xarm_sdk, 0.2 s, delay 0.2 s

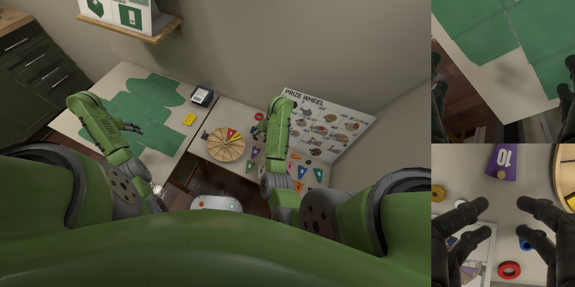R 488 -218 90, 0 1 -100, 17 99 1, 29, tips 19 -23 147, 18 22 147, -18 22 147, -18 -22 147. L 399 485 147, 0 0 -100, 64 -77 0, 126, tips 18 74 147, 18 -74 147, -18 -74 147, -18 74 147. Base. Camera 94 5 794, 43 3 -90, 8 -100 0
right.set_servo_cartesian([487.9, -218.4, 89.5, 179.2, -0.1, 170.4])
right.set_gripper_position(194)
right.move_thumb(18.5, -22.5, 146.8)
right.move_index(18.4, 22.3, 146.8)
right.move_middle(-18.4, 22.2, 146.8)
right.move_ring(-18.4, -22.1, 146.6)
left.set_servo_cartesian([398.5, 484.8, 146.6, 179.9, 0.0, 40.0])
left.set_gripper_position(850)
left.move_thumb(18.4, 74.0, 146.6)
left.move_index(18.4, -74.1, 146.5)
left.move_middle(-18.4, -74.1, 146.5)
left.move_ring(-18.4, 74.1, 146.5)
base.move(0.0, 0.0, 0.0)

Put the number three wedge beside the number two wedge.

right.set_servo_cartesian([443.7, -312.3, 79.1, 179.8, -0.2, 180.4])
right.set_gripper_position(196)
right.move_thumb(18.5, -22.6, 146.8)
right.move_index(18.4, 22.6, 146.9)
right.move_middle(-18.4, 22.6, 146.9)
right.move_ring(-18.4, -22.5, 146.7)
left.set_servo_cartesian([398.7, 485.0, 146.5, 179.9, -0.1, 40.0])
base.move(0.0, 0.1, 0.0)
